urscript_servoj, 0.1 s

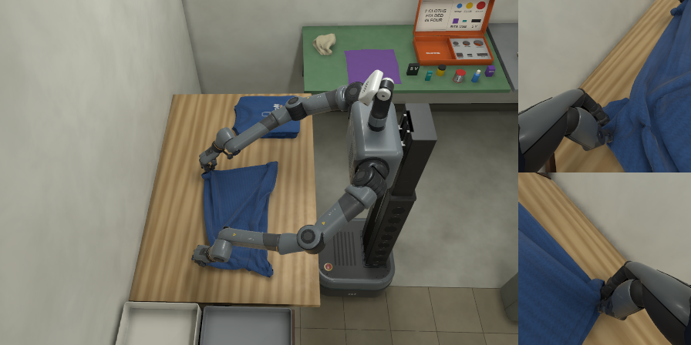R joints 58 25 -61 49 53 -40 21, 763 -125 42, 1 1 -100, 95 31 1, 0, tips 15 38 124, 24 52 125, 6 50 125, -13 48 121. L joints 50 50 -57 58 81 -39 -10, 722 352 47, 0 0 -100, -94 35 0, 2, tips 16 -35 124, 24 -54 125, 6 -53 125, -13 -47 121. Torso joints 697. Base. Camera 381 1107 1758, 7 -58 -81, -100 -5 -5
servoj([1.0076, 0.4388, -1.0582, 0.8568, 0.9199, -0.6958, 0.3657]) # right
rq_move(255) # right
set_thumb([0.015, 0.038, 0.124]) # right
set_index([0.024, 0.052, 0.125]) # right
set_middle([0.006, 0.050, 0.125]) # right
set_ring([-0.013, 0.048, 0.121]) # right
servoj([0.8764, 0.8790, -0.9908, 1.0102, 1.4135, -0.6723, -0.1725]) # left
rq_move(249) # left
set_thumb([0.016, -0.035, 0.124]) # left
set_index([0.024, -0.054, 0.125]) # left
set_middle([0.006, -0.053, 0.125]) # left
set_ring([-0.013, -0.047, 0.121]) # left
set_torso([0.697])
set_base([0.000, 0.000, 0.0000])

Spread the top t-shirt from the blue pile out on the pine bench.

servoj([1.0154, 0.4554, -1.0459, 0.8740, 0.8958, -0.7243, 0.4127]) # right
rq_move(254) # right
set_thumb([0.021, 0.070, 0.110]) # right
set_index([0.023, 0.034, 0.117]) # right
set_middle([0.006, 0.040, 0.120]) # right
set_ring([-0.013, 0.047, 0.121]) # right
rq_move(255) # left
set_thumb([0.020, -0.067, 0.110]) # left
set_index([0.023, -0.036, 0.117]) # left
set_middle([0.006, -0.043, 0.120]) # left
set_ring([-0.012, -0.047, 0.121]) # left
set_base([0.000, 0.000, -0.0003])
